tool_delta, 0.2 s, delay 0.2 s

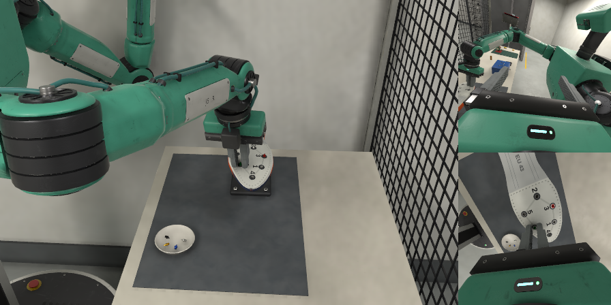R 15 541 762, 10 98 19, 97 -5 -25, 11. L -258 230 1038, -18 7 -98, -98 -11 17, 110. Camera 713, -1 56 83, 100 1 0

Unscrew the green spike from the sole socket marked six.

R500500500499500500489 L500500500500500500500
